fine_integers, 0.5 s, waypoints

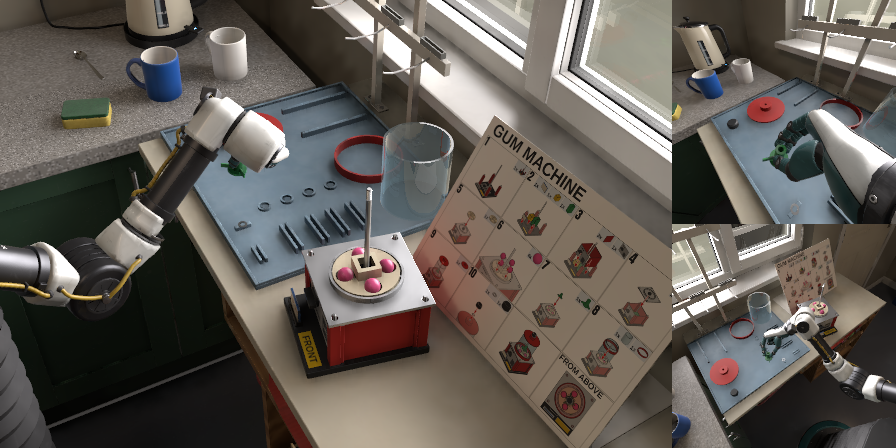R 612 -92 112, -14 57 -81, 97 26 1, 9, tips 15 35 124, 24 59 125, 6 58 125, -10 41 57, -22 41 51. Base. Camera -37 -1048 969, 51 55 -66, 74 -68 0
61245,-9175,11184,-15789,-20639,-5259,888,1541,3481,12375,2399,5893,12510,610,5843,12516,-993,4124,5653,-2163,4128,5121,0,0,0

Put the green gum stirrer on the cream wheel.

61771,-21314,19460,-16688,-20048,-5545,0,1821,5647,11533,2166,4739,12086,546,4697,11965,-991,4224,5602,-2122,4125,5109,0,2,4
